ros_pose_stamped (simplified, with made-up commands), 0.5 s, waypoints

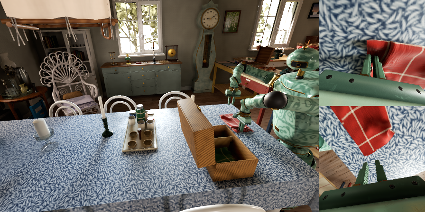R 459 -197 105, 0 0 -100, 100 0 0, 20. L 436 64 14, 0 1 -100, 25 -97 -1, 8. Base. Camera 857 1073 683, 16 -88 -44, -99 -17 -3
right_pose: {position: {x: 0.4589, y: -0.1968, z: 0.1045}, orientation: {x: 0.706, y: 0.709, z: 0.001, w: 0.002}}
right_gripper: {position: 0.0198}
left_pose: {position: {x: 0.4360, y: 0.0636, z: 0.0137}, orientation: {x: -0.992, y: -0.128, z: -0.003, w: 0.005}}
left_gripper: {position: 0.0079}
base: {forward: 0.0000, left: 0.0000, turn_left: 0.000}

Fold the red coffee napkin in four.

right_pose: {position: {x: 0.4593, y: -0.1968, z: 0.1041}, orientation: {x: 0.705, y: 0.710, z: 0.001, w: 0.002}}
left_pose: {position: {x: 0.4372, y: 0.0636, z: 0.0221}, orientation: {x: -0.990, y: -0.134, z: 0.043, w: 0.011}}
left_gripper: {position: 0.0069}
